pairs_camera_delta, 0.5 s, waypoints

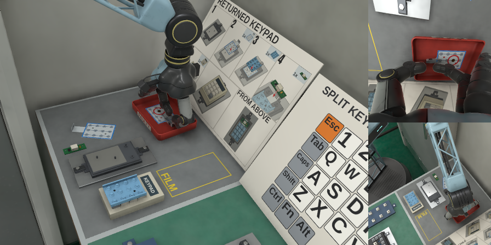R -31 -14 1005, -8 73 68, -52 -61 60, 14, tips 0 -20 158, 30 118 163, 0 17 160, -30 121 159. Camera 661, 5 -77 -64

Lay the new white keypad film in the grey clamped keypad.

position x=-7 y=-19 z=-16 rotation rx=+0.3 ry=+3.1 rz=+2.5 grip=+1 thumb thumb_x=+0 thumb_y=+0 thumb_z=+0 index index_x=+0 index_y=+7 index_z=-7 middle middle_x=+0 middle_y=+0 middle_z=+0 ring ring_x=+0 ring_y=+3 ring_z=-2
